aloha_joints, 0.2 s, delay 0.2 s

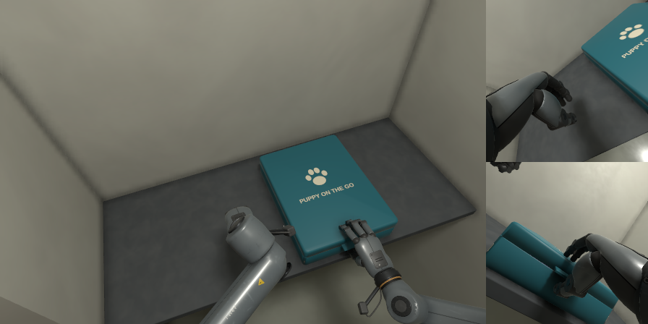R joints -12 37 -47 92 -96 -50 129, 455 -155 74, 75 -3 -67, 67 -2 75, 61, tips 17 9 124, 27 86 125, 6 87 125, -16 85 121. L joints 22 45 -49 120 14 -77 62, 527 124 184, 0 0 -100, -100 2 0, 26, tips 17 -26 124, 25 -68 125, 6 -68 125, -13 -40 67. Torso joints 764. Base. Camera 150 202 930, 63 -16 -76, -34 -94 -9
[0.392, 0.794, -0.850, 2.095, 0.244, -1.337, 1.089, 0.27, 0.017, -0.026, 0.124, 0.025, -0.068, 0.125, 0.006, -0.068, 0.125, -0.013, -0.040, 0.067, -0.209, 0.644, -0.817, 1.612, -1.678, -0.865, 2.259, 0.64, 0.017, 0.009, 0.124, 0.027, 0.086, 0.125, 0.006, 0.087, 0.125, -0.016, 0.085, 0.121, 0.764, 0.000, 0.000, 0.000]

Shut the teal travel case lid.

[0.377, 0.803, -0.848, 2.118, 0.237, -1.344, 1.093, 0.64, 0.017, -0.006, 0.124, 0.027, -0.088, 0.125, 0.006, -0.088, 0.125, -0.013, -0.040, 0.067, -0.234, 0.658, -0.806, 1.660, -1.635, -0.832, 2.206, 0.58, 0.017, 0.008, 0.124, 0.027, 0.081, 0.125, 0.006, 0.081, 0.124, -0.016, 0.085, 0.121, 0.763, 0.000, 0.000, 0.000]
